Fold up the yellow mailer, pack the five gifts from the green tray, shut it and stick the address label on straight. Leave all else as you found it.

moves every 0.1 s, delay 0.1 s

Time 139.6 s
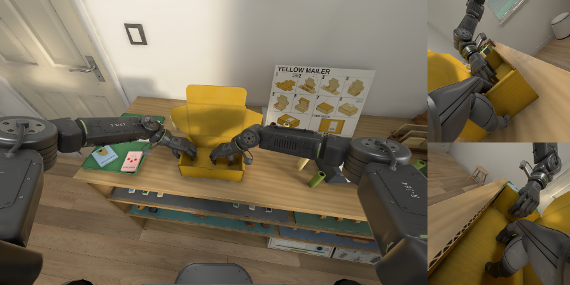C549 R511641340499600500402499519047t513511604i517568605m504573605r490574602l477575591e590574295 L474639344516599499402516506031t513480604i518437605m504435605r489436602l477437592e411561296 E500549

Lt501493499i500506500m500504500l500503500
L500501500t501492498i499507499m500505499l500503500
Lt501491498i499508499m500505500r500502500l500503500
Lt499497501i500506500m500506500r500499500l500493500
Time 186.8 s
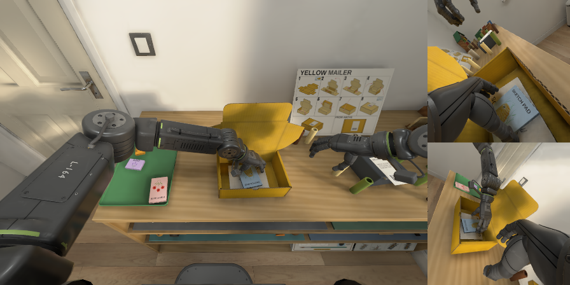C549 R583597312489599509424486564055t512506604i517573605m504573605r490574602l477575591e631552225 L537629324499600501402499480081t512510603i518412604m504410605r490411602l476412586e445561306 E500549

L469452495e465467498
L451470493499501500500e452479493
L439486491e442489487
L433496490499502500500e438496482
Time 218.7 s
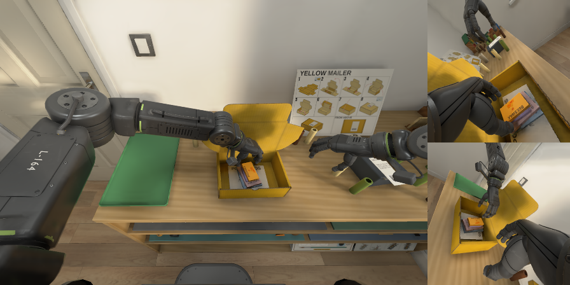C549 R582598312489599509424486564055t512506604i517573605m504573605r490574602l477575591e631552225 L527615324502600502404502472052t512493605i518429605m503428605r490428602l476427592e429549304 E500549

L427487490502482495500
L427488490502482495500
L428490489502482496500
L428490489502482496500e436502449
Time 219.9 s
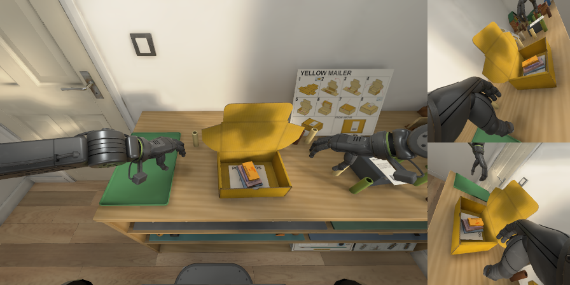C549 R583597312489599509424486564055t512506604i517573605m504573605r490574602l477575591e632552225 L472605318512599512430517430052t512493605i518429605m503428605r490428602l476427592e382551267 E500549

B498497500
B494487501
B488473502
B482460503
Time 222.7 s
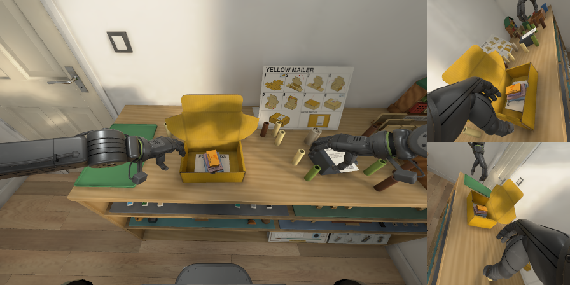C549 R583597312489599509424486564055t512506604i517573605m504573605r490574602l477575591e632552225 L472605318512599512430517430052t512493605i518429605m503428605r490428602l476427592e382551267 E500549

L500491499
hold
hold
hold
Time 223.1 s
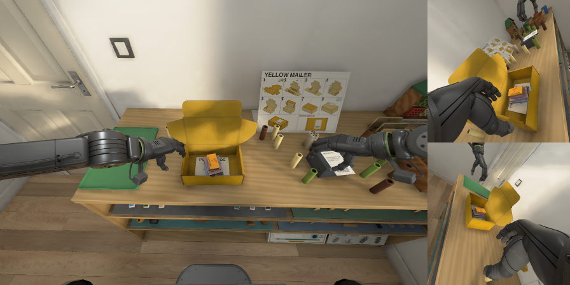C549 R583597312489599509424486564055t512506604i517573605m504573605r490574602l477575591e632552225 L472605318512599512430517430052t512493605i518429605m503428605r490428602l476427592e382551267 E500549

hold
R478496506508506504500t500496500i500504500m500504500r500503500l501501500 L474506502504495497500
R457492514515511508500t500491500i500509500m500509500r500509500l501505498 L451512506508491494500
R445489516518513510500t500486499i500514499m500514500r500511500l500509496 L437516507509488492500
R445489515518512510500t501487499i500512499m500513500r500512500l499510495 L440515506509489492500
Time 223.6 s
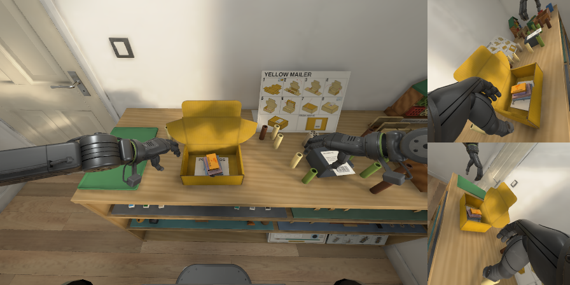C549 R574596316486597520431476568066t512500604i517579605m504579605r490580602l477578590e631552227 L462608319515597518436524427052t512493605i518429605m503428605r490428602l477427592e376554253 E500549

R450490514517511510500r500508500l499508496 L450513505508490494500
R454492514516510510500r500505500 L470508504
R456492513516509510500 L488503502502497499500
R455492513516509510500 L498500500
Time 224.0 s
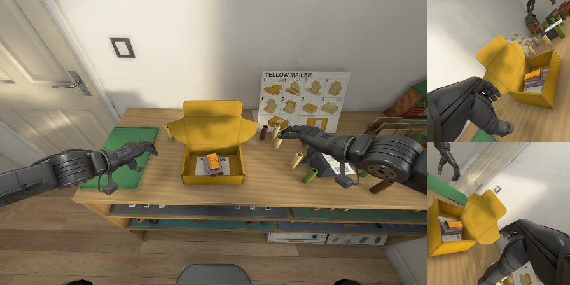C549 R557593322480589540444456570080t513489603i518589604m504589605r490590602l476588586e632554238 L447612322520594528446534423052t512493605i518429605m503428605r490428602l477427592e374556243 E500549

R448490516519511511500
R440488519522513512500
R434486521524515514500e463536584
R432486521524515515500e449544585
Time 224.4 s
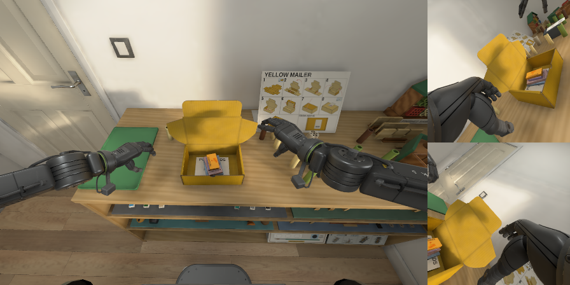C549 R539590329477575562460435564080t513489603i518589604m504590605r490590602l476588586e625562261 L446612322519594528446534423052t512493605i518429605m503428605r490428602l477427592e374556243 E500549

R432487520524515514500e435554577
R434488522523515514500e425567560
R443491530520514512500e426568538
R456494542515512510500e434561520
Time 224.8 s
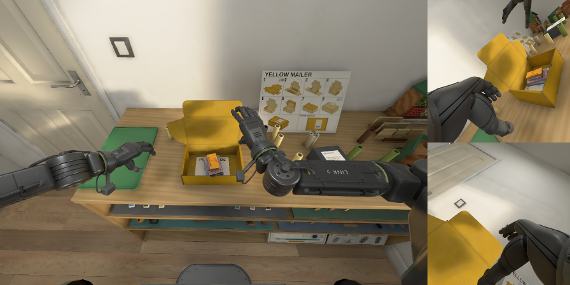C549 R518585337479554581480416551080t513489603i518589604m504590605r490590602l476588586e608576280 L447612322519594528446534423052t512493605i518429605m503428605r490428602l477427592e374555242 E500549

R474499555509507506500e452537511
R489504557
R499511540502501501500
R502516518
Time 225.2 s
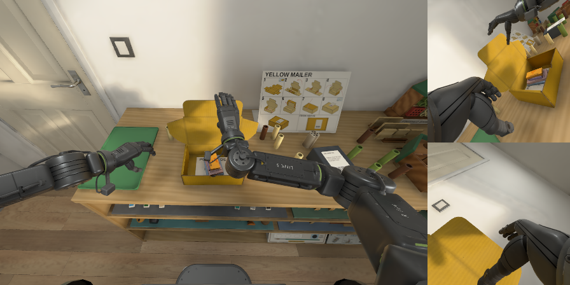C549 R507584357483541590492409540080t513489603i518589604m504590605r490590602l476588586e589591287 L447612322519594528446534423052t512493605i518429605m503428605r490428602l477427592e374555242 E500549

R502514503
hold
hold
hold
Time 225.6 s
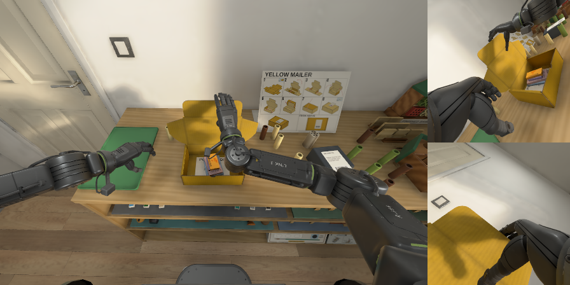C549 R507589360484540590493409540080t513489603i518589604m504590605r490590602l476588586e588593286 L447612322519594528446534423052t512493605i518429605m503428605r490428602l477427592e374555242 E500549

hold
hold
hold
R502499498 L502499499
R503499498 L503499500
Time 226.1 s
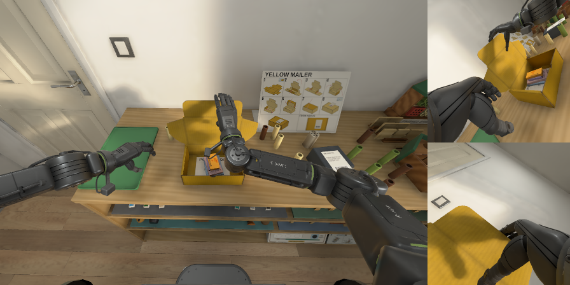C549 R507589360484540590493409540080t513489603i518589604m504590605r490590602l476588586e588593286 L447612322519594528446534423052t512493605i518429605m503428605r490428602l477427592e374555242 E500549

hold
hold
R501499499
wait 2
R501503496
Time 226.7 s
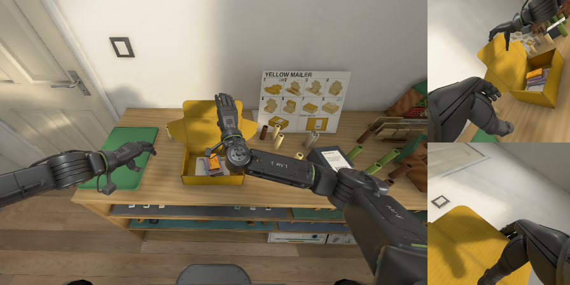C549 R507589360484541590493409540080t513489603i518589604m504590605r490590602l476588586e588593286 L447612322519594528446534423052t512493605i518429605m503428605r490428602l477427592e374556243 E500549

R501506493
R501506487499500500500
R501504482498500499500
R501504478497500499500
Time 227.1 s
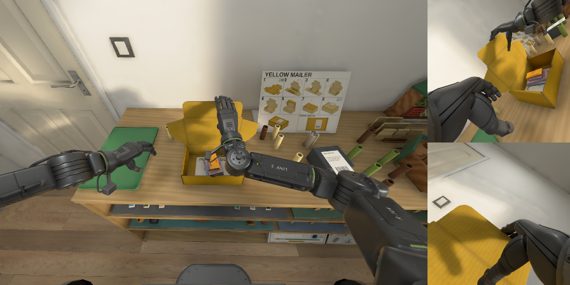C549 R507590356484541590493409541080t513489603i517592603m504590605r490590602l476588586e589594284 L447612322519594528446534423052t512493605i518429605m503428605r490428602l477427592e374556243 E500549

R502505476496500499500
R502507479496500499500i500495502e503510490
R501509482496500499500i501493503e501512489
R501513483496500499500i500491503e499517485
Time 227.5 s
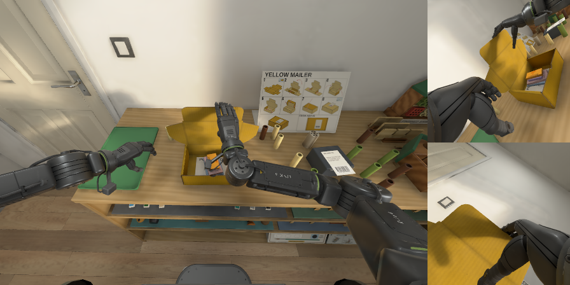C549 R507592349484545588492411544080t513489603i518595602m504590605r490591602l476588585e590597281 L447612322519594528446534423052t512493605i518429605m503428605r490428602l477427592e374556243 E500549

R501517482495500499500i500489504l500501499e499519483
R501523482494500499500i500487505l500501500e499518483
R501527485492500498500i500484506r500496501e499518482
R502532490490500498500i500480507m500498501r500494502l500497502e498518481
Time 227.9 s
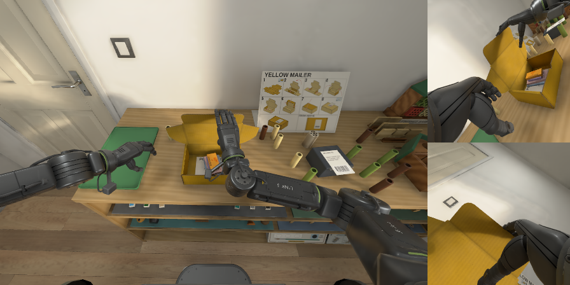C549 R507596342484549586491413548080t513489603i518599600m504591604r489594601l476592583e590603277 L447611323519594528446534423052t512493605i518429605m503428605r490428602l477427592e374556245 E500549

R501532495490500498500i500478508r500494502e498514484
R501528497492500499500i500483505m500498501r500498501l500497502e498509490
R501526500494501499500r500501500e498505494
R502524505l500499501
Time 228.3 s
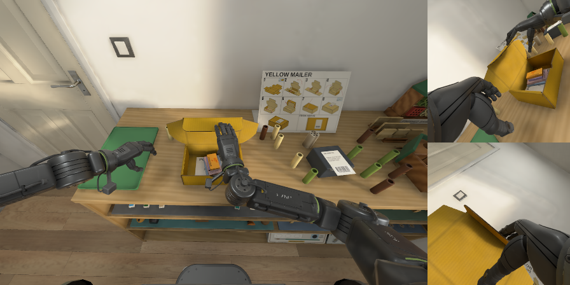C549 R507607340485557581490418556080t513489603i518584606m504589606r489589603l476588586e590607271 L447612322519594528446534423052t512493605i518429605m503428605r490428602l477427592e374556243 E500549

R502521511i500494502
R502518515i500496501m500501500
R501515517i500497501
R501512515i499499500
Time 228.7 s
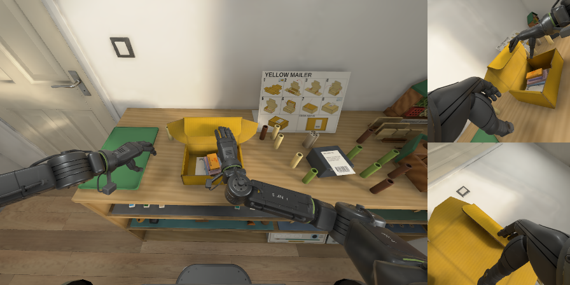C549 R507613344486558580490418557080t513489603i518582607m503591605r489590602l476588586e588608271 L447612322519594528446534423052t512493605i518429605m503428605r490428602l477427592e374556243 E500549

R501509512i499501500
R501506507i499502499m500497500
R502503502i500504499m500496500
R502496492i500504498m500495500
